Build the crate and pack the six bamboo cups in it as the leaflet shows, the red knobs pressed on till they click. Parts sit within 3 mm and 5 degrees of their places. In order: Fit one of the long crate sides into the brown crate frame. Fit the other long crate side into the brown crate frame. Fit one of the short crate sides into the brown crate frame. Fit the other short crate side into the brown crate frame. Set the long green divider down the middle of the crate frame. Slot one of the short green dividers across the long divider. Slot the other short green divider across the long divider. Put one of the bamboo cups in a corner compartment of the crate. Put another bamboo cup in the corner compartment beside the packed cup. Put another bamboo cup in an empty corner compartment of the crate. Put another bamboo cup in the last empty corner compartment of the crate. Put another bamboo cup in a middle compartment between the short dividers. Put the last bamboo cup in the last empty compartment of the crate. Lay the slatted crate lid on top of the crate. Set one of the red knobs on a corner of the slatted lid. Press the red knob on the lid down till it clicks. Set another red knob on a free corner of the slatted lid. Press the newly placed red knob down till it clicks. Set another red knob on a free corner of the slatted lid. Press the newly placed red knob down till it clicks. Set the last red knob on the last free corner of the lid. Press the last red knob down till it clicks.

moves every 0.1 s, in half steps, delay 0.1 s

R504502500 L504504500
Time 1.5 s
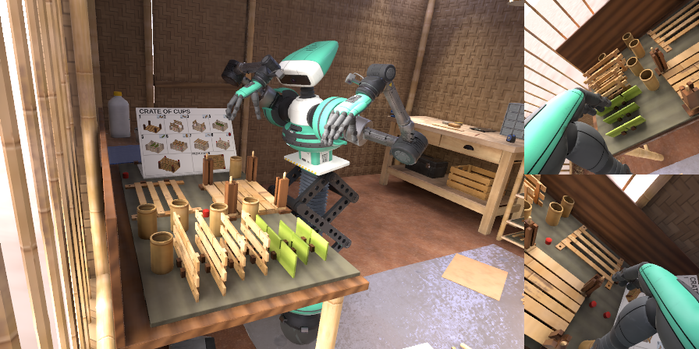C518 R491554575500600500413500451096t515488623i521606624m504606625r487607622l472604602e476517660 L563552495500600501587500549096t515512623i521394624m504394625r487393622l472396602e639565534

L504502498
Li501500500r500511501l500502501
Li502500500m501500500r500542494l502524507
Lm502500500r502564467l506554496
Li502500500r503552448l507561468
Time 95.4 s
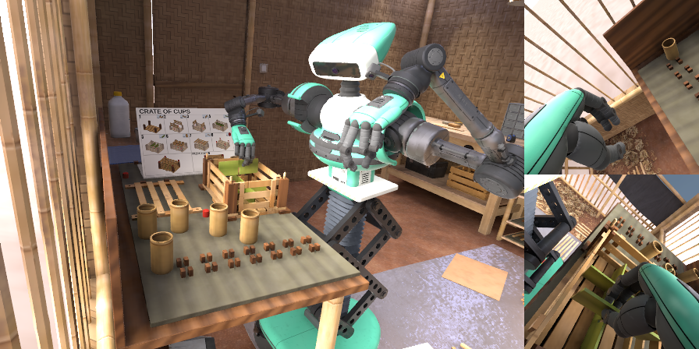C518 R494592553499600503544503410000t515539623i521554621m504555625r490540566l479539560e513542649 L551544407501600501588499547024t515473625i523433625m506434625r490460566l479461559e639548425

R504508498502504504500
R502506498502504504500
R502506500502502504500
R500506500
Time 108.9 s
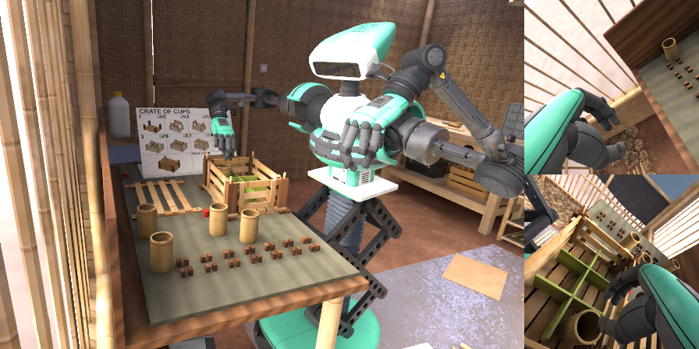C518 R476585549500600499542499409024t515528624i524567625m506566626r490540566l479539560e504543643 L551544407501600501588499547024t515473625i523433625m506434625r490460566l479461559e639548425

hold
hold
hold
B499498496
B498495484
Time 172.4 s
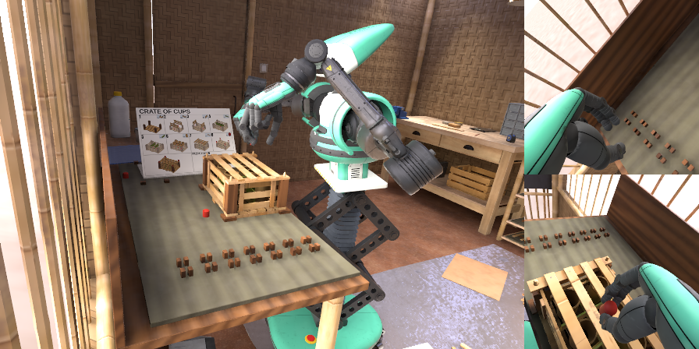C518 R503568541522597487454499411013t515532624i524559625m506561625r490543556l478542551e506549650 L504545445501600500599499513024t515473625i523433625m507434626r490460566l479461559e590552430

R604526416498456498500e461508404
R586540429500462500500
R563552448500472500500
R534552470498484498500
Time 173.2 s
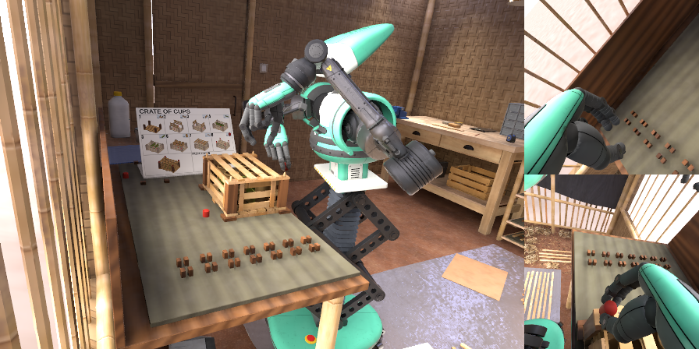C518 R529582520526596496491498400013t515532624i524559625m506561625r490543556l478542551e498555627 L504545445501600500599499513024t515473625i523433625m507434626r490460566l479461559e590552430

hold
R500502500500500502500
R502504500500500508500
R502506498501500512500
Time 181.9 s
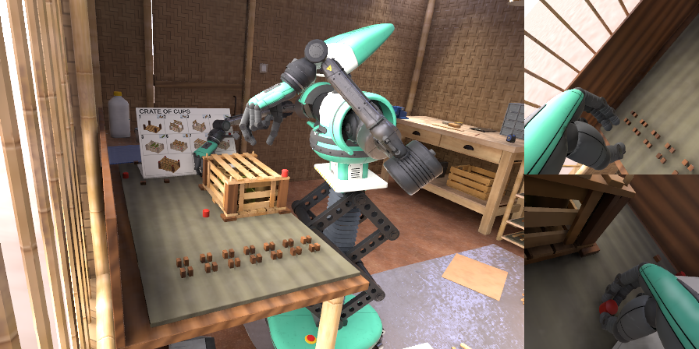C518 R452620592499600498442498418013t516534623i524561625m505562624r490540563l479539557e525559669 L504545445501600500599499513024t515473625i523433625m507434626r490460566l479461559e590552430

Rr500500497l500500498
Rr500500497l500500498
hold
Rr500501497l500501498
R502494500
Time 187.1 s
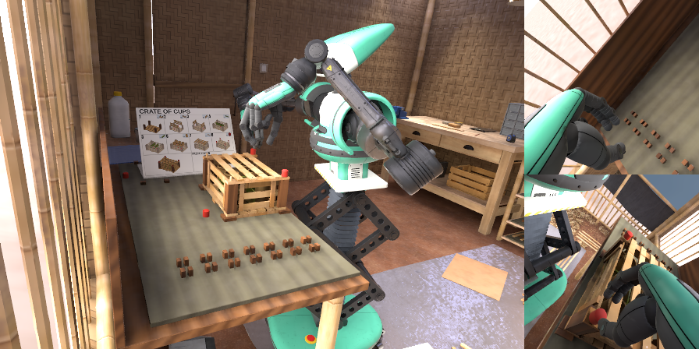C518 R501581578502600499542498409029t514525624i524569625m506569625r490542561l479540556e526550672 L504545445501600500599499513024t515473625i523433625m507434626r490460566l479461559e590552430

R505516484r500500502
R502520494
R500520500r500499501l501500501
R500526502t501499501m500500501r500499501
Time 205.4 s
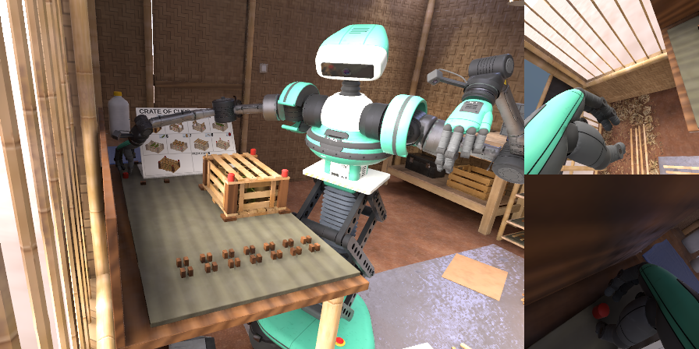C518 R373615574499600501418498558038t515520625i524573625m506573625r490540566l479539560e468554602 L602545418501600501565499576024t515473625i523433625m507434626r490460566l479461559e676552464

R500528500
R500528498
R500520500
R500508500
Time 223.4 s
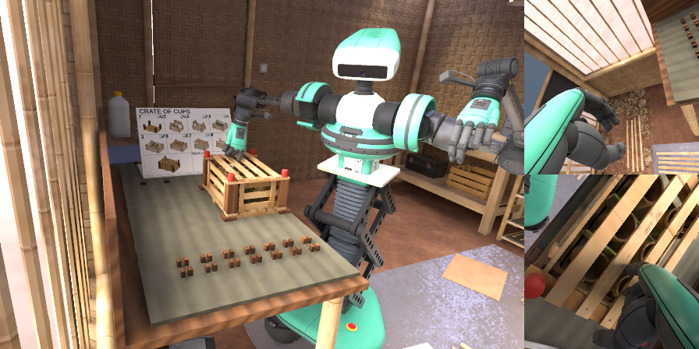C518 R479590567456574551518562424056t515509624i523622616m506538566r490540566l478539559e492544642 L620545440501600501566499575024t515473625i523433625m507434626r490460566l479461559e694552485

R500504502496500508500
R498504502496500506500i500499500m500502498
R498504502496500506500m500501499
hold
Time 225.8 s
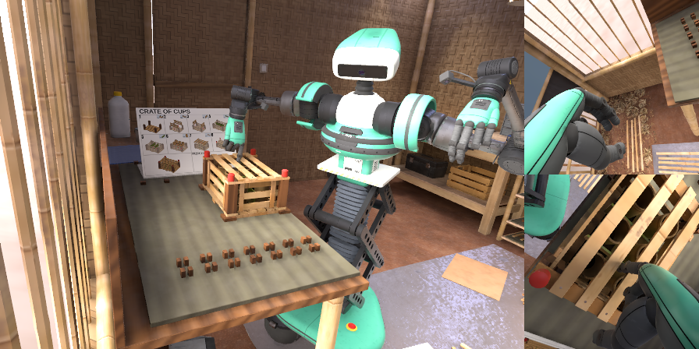C518 R479584566465576555525564427058t515509624i523623615m506540564r490540566l478539559e491545639 L620545440501600501566499575024t515473625i523433625m507434626r490460566l479461559e694552485

R502462502i500499501
R502458504i500498502e495486490
R502456504i500499501e498486494
R500462504i500501500
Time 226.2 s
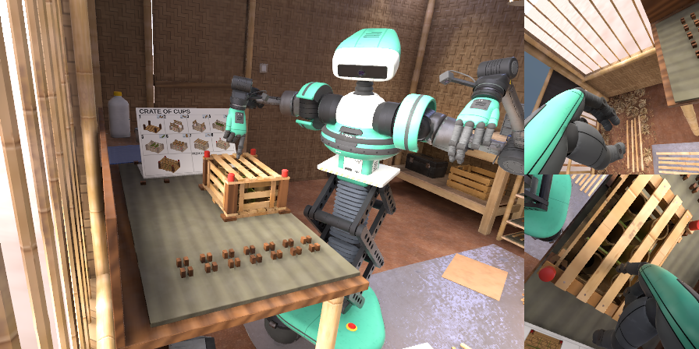C518 R480575567465576555526564427057t515509624i523622617m506540564r490540566l478539559e490543638 L620545440501600501566499575024t515473625i523433625m507434626r490460566l479461559e694552485

R500474504
R500488502
hold
hold
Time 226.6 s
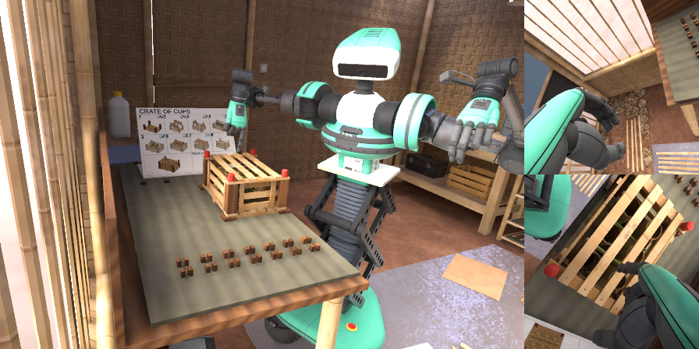C518 R480570567465576555526564427058t515509624i523623616m506540564r490540566l478539559e490542637 L620545440501600501566499575024t515473625i523433625m507434626r490460566l479461559e694552485

hold
R494492506494508494500t500503500i501475509m499498517
R489480511483516489500t500497500i501466510m500525554
R483470515473524487500t500491500i501476507m501545557
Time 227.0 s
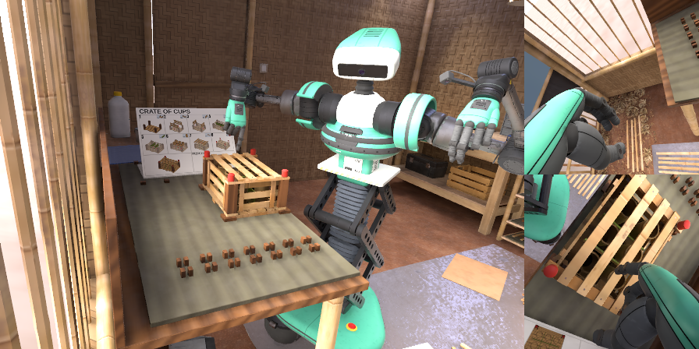C518 R479568568469579554525561425049t515510624i524610622m505538573r490540566l478539559e490542637 L620545439501600501566499575024t515473625i523433625m507434626r490460566l479461559e694552485

R481464519467528488500t500485500i500496501m501557540
R479460521465530488500t500483500i500510500m501545512
R479460521465530488500t500488499i499507500m500526502
R481462519463530490500i500504500
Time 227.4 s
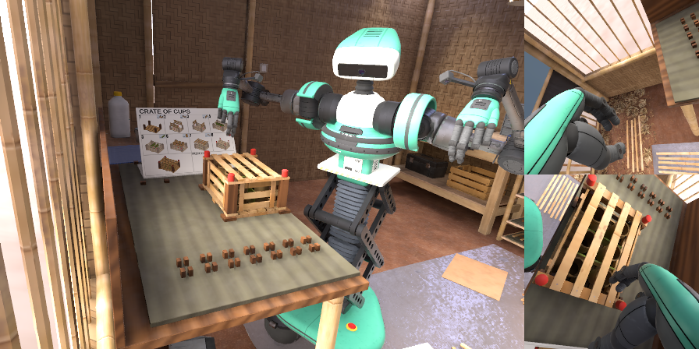C518 R476561571487592538512540409092t515492624i524601625m506597626r490540566l478539559e495540647 L620545440501600501566499575024t515473625i523433625m507434626r490460566l479461559e694552485

R481462519464530492500i500502500e539498548
R481464521464530492500e541504546
R483466521464530494500
R487470519470524498500
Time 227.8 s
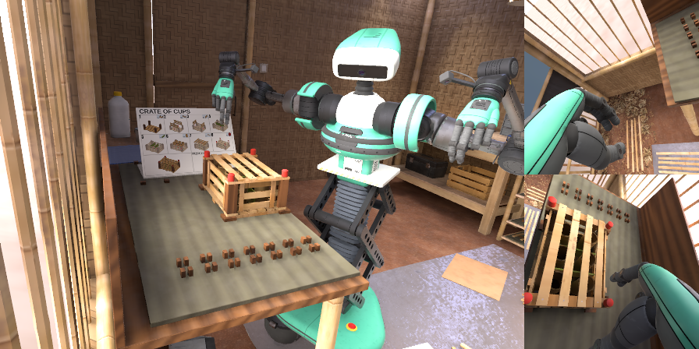C518 R472553574498599514493514401096t515490623i524603625m506604626r490540566l478539559e504539658 L620545440501600501566499575024t515473625i523433625m507434626r490460566l479461559e694552485

R493480514478518499500
R496492506488510499500
hold
R498502498
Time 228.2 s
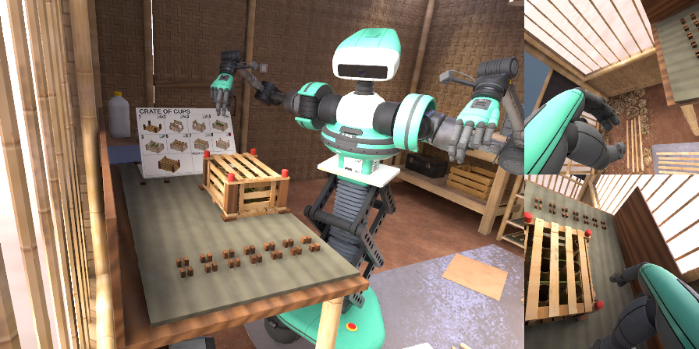C518 R471549576500600500482500402096t515489623i524602625m506604626r490540566l478539559e511539664 L620544440501600501566499575024t515473625i523433625m507434626r490460566l479461559e694552485

hold
hold
hold
hold
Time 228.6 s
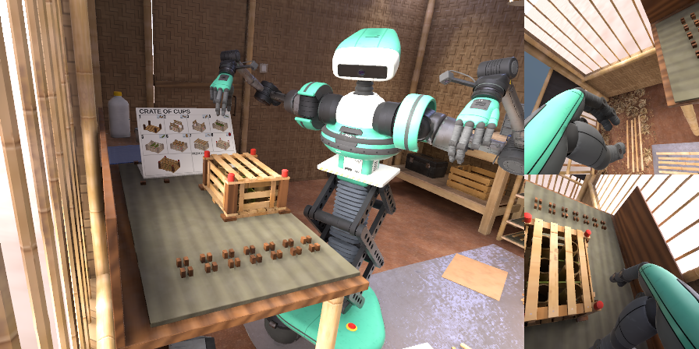C518 R471549576500600500482500402096t515489623i524602625m506604626r490540566l478539559e511539664 L620545440501600501566499575024t515473625i523433625m507434626r490460566l479461559e694552485

hold
hold
hold
hold
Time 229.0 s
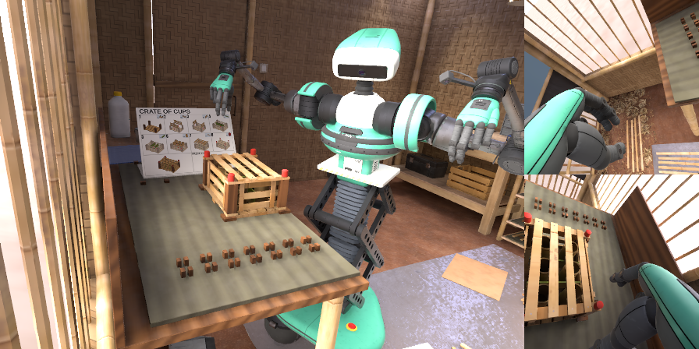C518 R471549576500600500482500402096t515489623i524602625m506604626r490540566l478539559e511539664 L620545440501600501566499575024t515473625i523433625m507434626r490460566l479461559e694552485

hold
hold
hold
hold
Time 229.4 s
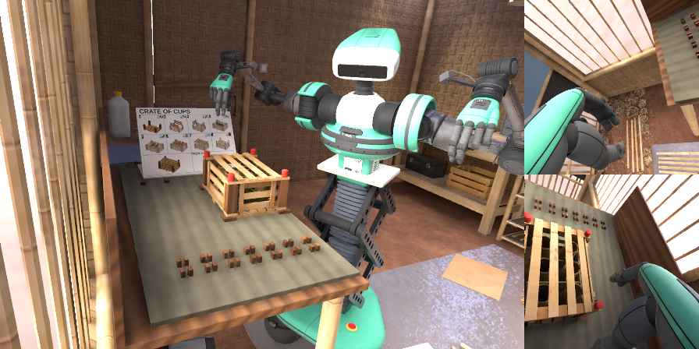C518 R471549576500600500482500402096t515489623i524602625m506604626r490540566l478539559e511539664 L620545440501600501566499575024t515473625i523433625m507434626r490460566l479461559e694552485

done
